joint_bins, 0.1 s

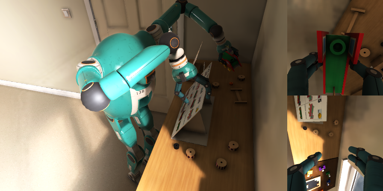R joints 105 55 -58 105 -93 92 -135, 498 -78 400, 41 13 -90, 79 45 43, 68, tips 0 -43 145, 12 42 146, -12 41 147. L joints 107 120 -116 119 -113 58 -97, 369 574 205, 35 33 -88, -51 -72 -47, 52, tips 0 36 145, 12 -32 146, -12 -33 146. Torso joints 477. Base. Camera 790 -620 907, -57 53 -62, 74 66 -11

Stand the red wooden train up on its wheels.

128 128 128 128 128 128 128 138 128 128 128 128 128 128 128 128 128 121 127 123 122 130 117 123 74 128 128 128 128 128 128 128 128 128 128 128 128 128
